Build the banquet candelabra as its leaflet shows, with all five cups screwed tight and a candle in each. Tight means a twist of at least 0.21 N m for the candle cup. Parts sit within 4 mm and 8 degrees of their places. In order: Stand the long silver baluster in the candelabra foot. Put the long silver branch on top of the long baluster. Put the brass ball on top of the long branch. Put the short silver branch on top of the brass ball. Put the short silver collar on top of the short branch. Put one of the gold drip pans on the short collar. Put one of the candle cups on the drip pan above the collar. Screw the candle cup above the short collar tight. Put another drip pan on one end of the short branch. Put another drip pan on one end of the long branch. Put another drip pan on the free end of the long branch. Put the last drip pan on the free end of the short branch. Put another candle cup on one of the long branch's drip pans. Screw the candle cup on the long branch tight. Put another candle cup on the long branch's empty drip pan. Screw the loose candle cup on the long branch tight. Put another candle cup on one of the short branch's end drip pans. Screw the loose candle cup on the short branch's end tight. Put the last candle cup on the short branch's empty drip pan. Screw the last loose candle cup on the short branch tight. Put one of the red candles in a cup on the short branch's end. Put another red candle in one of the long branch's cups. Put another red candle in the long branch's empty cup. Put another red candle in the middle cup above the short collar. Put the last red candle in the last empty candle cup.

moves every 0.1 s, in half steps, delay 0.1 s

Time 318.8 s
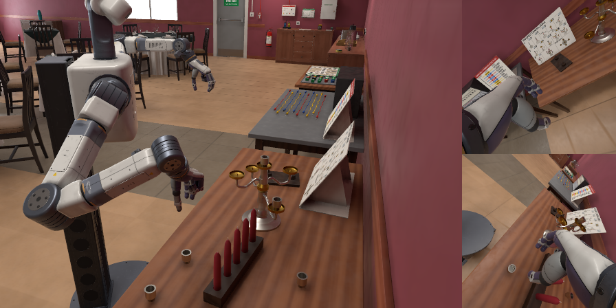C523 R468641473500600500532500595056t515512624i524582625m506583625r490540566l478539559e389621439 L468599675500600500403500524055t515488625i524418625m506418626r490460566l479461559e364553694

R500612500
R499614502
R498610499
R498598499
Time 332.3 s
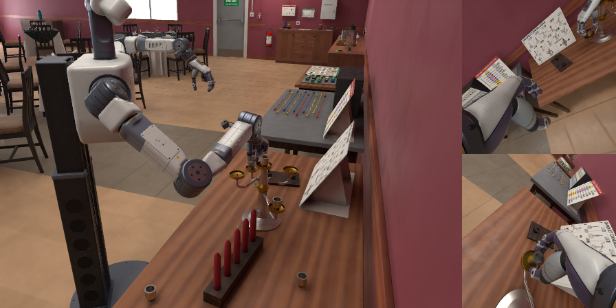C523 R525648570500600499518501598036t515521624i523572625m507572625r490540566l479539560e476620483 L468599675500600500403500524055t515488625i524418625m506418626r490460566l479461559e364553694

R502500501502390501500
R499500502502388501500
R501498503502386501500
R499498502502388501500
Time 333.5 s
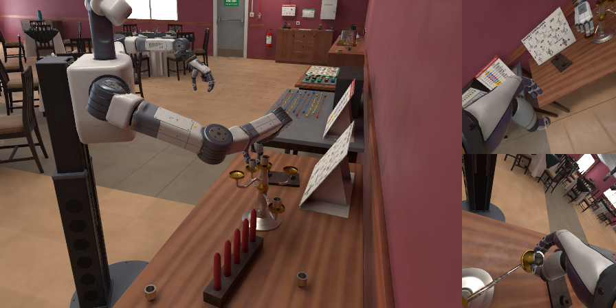C523 R525648570500600499442501581022t514529624i523567625m506566624r490540564l479539558e488603493 L468599675500600500403500524055t515488625i524418625m506418626r490460566l479461559e364553694

R500498500501610498500i498485495m500486495r500500497l501501497e466524403
R500498500501606498500t504526490r500500497
R499498502503602499500t503525491i498485496m500487496l500500498
R499498502503600499500t503522492i498487496m499488496r500500497l500500498
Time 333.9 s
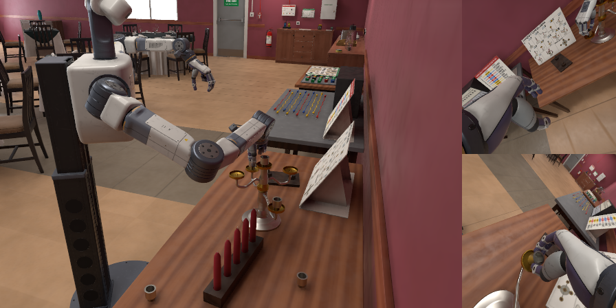C523 R525648570500600499515501599021t515529624i524566625m506565624r490540561l479540555e482607477 L468599675500600500403500524055t515488625i524418625m506418626r490460566l479461559e364553694

R500498500501598498500t502519494i499490498m499491497l500500498
R502500501500600500500t502516495i499491498m500493497r500501497l500501498
R502500501500600500500t501512497i499493499m500495498l500501498
R502500501500604500500t501510497i499495498m500496498r500501498
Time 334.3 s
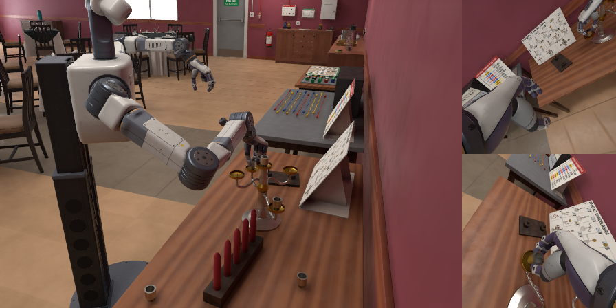C523 R525648570499600500576501565022t515529624i524566625m506565625r490541558l479540552e479612476 L468599675500600500403500524055t515488625i524418625m506418626r490460566l479461559e364553694

R502500501500608500500t501508498i499495499m500496499l500501499
R502500501498612499500m500497499r499501499l500501499
R502500501498610499500t502512497i499494499m500495499
R502500501497594501500t502515496i498494498m500495498r499501499e505514590
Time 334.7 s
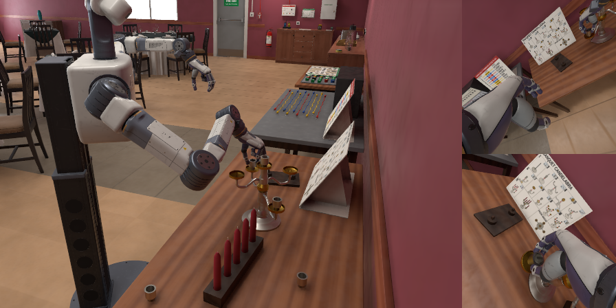C523 R525648570500600501600500493023t514527624i524565625m506565625r490542557l478542551e479619492 L468599675500600500403500524055t515488625i524418625m506418626r490460566l479461559e364553694

R502500501497570501500t502512497i499495498m500496498
R501500498497524501500t501505499i500498499m500498499
R501500498497476501500t501499500i501501500m500501500r500500501
R501500498499434502500t501497500i500503500m500503500
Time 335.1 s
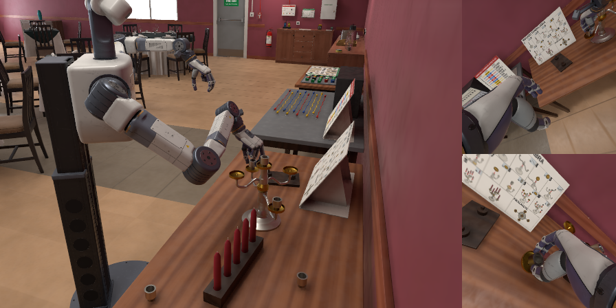C523 R525648570500600500596500472024t515526624i524566625m506565625r490542556l478542551e479620498 L468599675500600500403500524055t515488625i524418625m506418626r490460566l479461559e364553694

R501500498499406502500t500496500i500505500m500505500e501478412
R501502498500392500500t499495500i500506500m500506500r500500502l500499503
R500502500500390500500t500497500r500500504
R498502499502388501500r500499503l501498506
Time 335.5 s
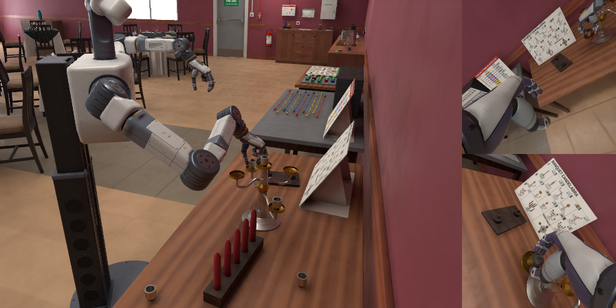C523 R525648570500600499590500543035t514521624i524572625m506571625r490542559l478541553e479615481 L468599675500600500403500524055t515488625i524418625m506418626r490460566l479461559e364553694

R498500499502392501500r501497504l501499503e508452445
R501498498502398501500r500498504l500500503
R503498499502402501500r500499503l500500502
R503500499502404501500t500501500r500500502
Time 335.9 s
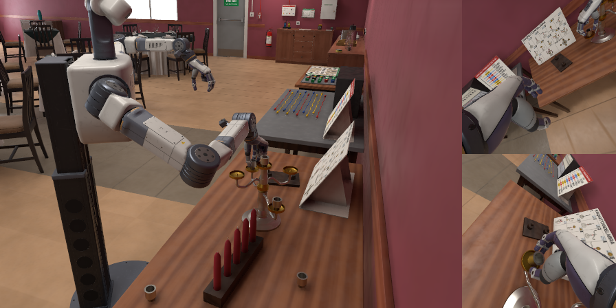C523 R525648570500600499538501592036t515521624i524572625m506572625r490539564l478540557e481606474 L468599675500600500403500524055t515488625i524418625m506418626r490460566l479461559e364553694

R502500501502404501500r500500502
R502500501501402503500l501500501
R501498503501398503500r500501501
R499498502502392501500r500501501
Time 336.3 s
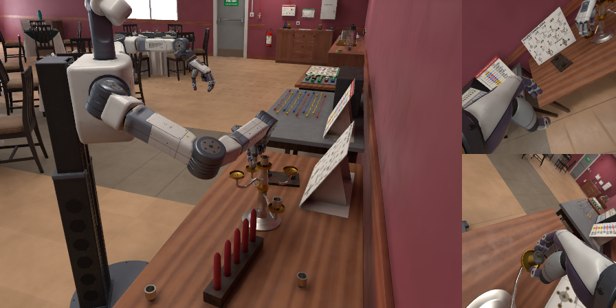C523 R525648570500600499468501595036t515522624i524572625m506572625r490540565l479540559e486603485 L468599675500600500403500524055t515488625i524418625m506418626r490460566l479461559e364553694

R499500502502390501500l500499501e531464602
R499500502500390500500t500505500i499496500m500496500
R500498500500410500500
R500500500497440501500i500496500
